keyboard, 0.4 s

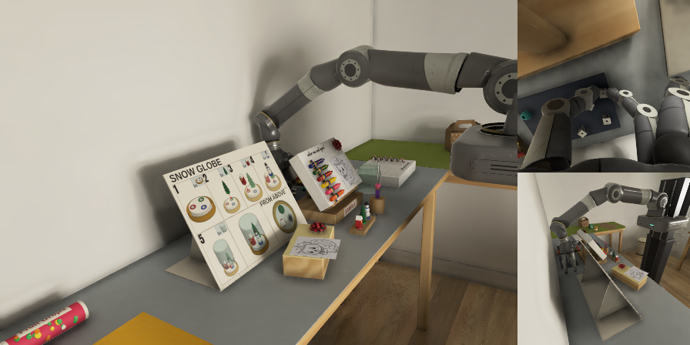R 52 488 1386, 11 98 -16, -83 0 -56, 10, tips 0 -19 176, 30 113 166, 0 15 178, -30 115 165. Camera 518, -2 27 96, 100 6 0

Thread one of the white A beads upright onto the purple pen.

> r5 x10 thumb 0 -3 0 index 0 -2 1 middle 0 6 2 ring 0 -7 5
